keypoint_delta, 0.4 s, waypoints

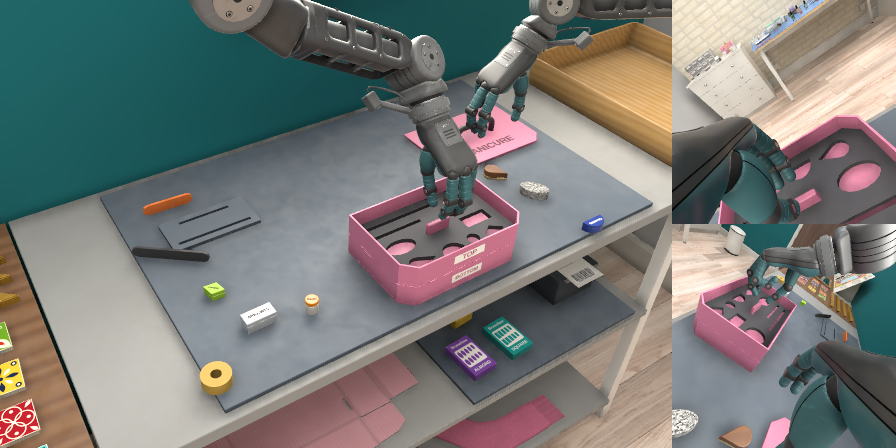R 295 673 1098, 0 100 0, -85 0 -53, 73, tips 15 3 124, 24 91 126, 6 91 125, -10 40 66. L 167 686 870, 0 100 -3, -58 3 82, 18, tips 15 -30 124, 24 -63 126, 7 -63 125, -10 -40 66. Base. Camera 1560, 0 64 77, 100 0 0

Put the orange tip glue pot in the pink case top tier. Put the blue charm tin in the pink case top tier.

R505500503495500498503500503t500500500i500500500m500500500r500501500 L506500503496500503502500495t500500500i500500500m500500500r500500500 B500504500
